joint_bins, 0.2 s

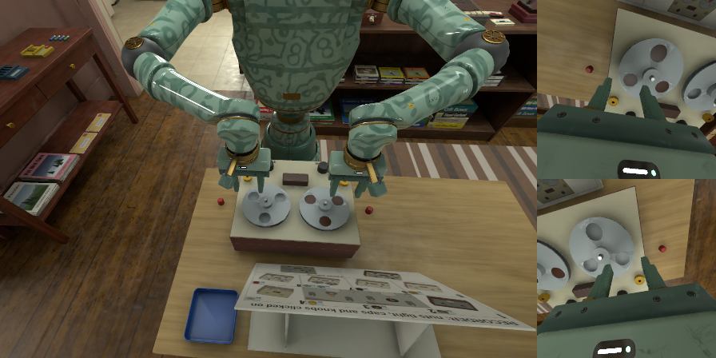R joints 86 22 -88 82 113 -105 93, 527 -97 164, 0 -1 -100, 0 -100 1, 50. L joints 89 29 -92 86 114 -100 89, 527 141 163, 0 -1 -100, 1 -100 1, 50. Torso joints 331. Base. Camera 876 -4 671, -59 -7 -80, -8 100 -3

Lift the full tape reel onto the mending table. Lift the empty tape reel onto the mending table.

130 107 128 104 130 127 126 116 130 108 128 108 131 126 129 116 128 128 128 128
